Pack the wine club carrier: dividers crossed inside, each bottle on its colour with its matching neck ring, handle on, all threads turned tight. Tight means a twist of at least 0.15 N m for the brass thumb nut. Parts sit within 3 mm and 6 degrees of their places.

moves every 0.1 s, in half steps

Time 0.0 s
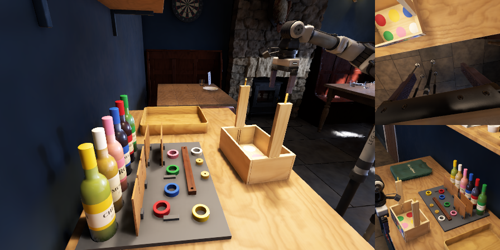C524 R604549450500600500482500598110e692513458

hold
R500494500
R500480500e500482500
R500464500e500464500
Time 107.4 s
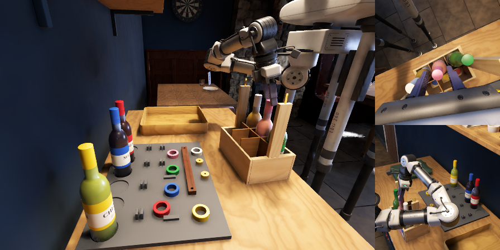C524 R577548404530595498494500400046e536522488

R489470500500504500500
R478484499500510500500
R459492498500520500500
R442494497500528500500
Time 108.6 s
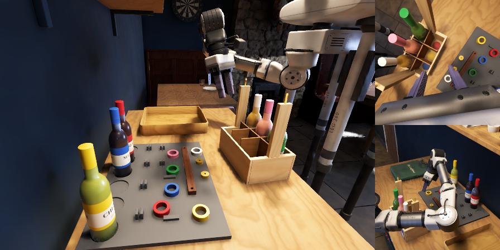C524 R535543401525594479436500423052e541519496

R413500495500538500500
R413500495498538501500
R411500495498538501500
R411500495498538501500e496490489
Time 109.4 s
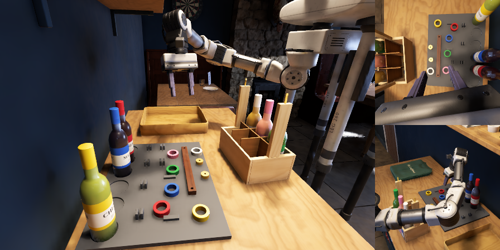C524 R498544399512594467405500467052e539516492

R411498495498538501500e491490475
R412498497498538501500e490490472
R412498497500538500500e487492464
R411496495499538503500e486490460
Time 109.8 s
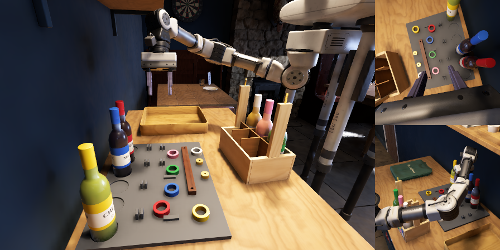C524 R479543398503593464400501495052e536514485

R411496495499536503500e487490458
R411496495499536503500e488490453
R411498493498538501500e487492445
R413500493498536501500
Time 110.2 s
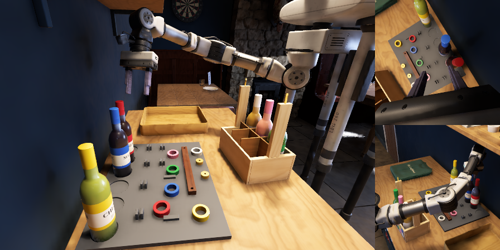C524 R460543397493593464402501521052e533512475

R420502495499534503500
R432504494499528503500
R450504497499520503500
R469502496501514502500
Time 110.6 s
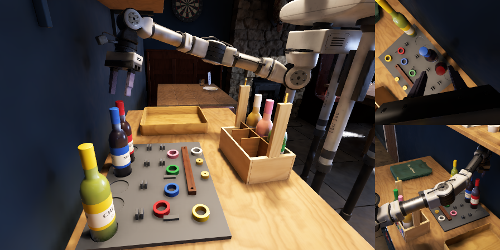C524 R448543397486593465408500538052e531513463

R485502499
R497500499500502500500
R500500500
hold
hold
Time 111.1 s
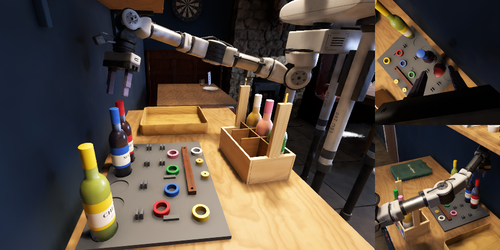C524 R446544396485593466409500540052e531513461

hold
hold
R500516500
R501534497
R501550497e498520520
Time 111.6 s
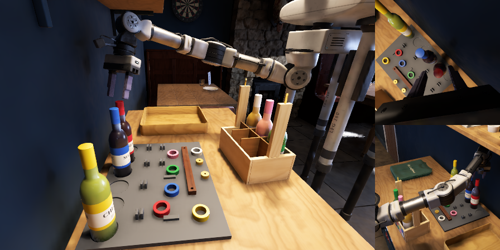C524 R447547396485593466409500540052e531515462

R499554498e501520521
R500546500
R500532500
R499514498
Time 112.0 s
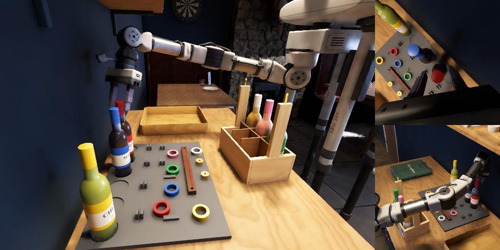C524 R447556396485593466409500540052e530518465

hold
R502500499
R500500500500500500460
R500500500500500500460
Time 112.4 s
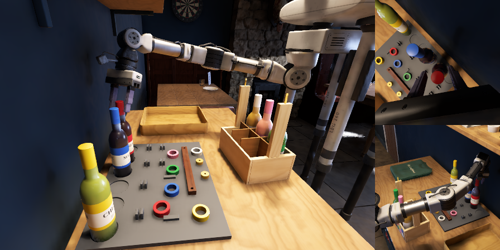C524 R447557396485593466409500540052e530519465

R500500500500500500460
hold
hold
R500500500500500500462
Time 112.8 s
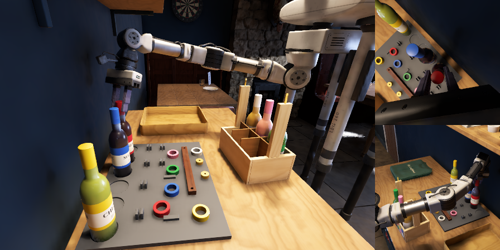C524 R447557396485593466409500540025e530519465

hold
hold
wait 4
R500486500
R503474501500498500500
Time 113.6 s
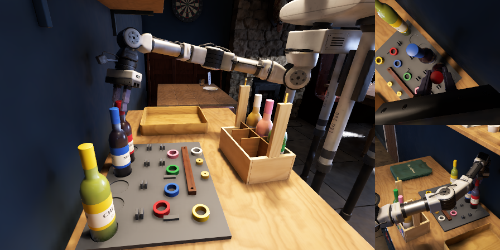C524 R447556396485593466408500540026e530519465

R511464502498494501500
R523462505499488503500
R540458511501480502500
R553456513500472500500
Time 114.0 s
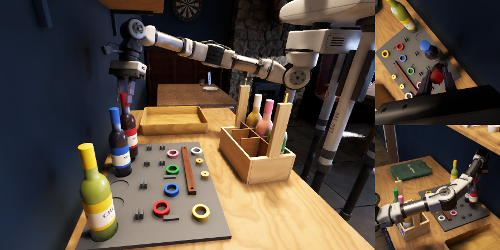C524 R451550397487593465405499532026e531516468

R568460512499466498500e514482546
R575466509500462500500e515488550
R584476509500462500500e517494553
R590482502500462500500e515502550
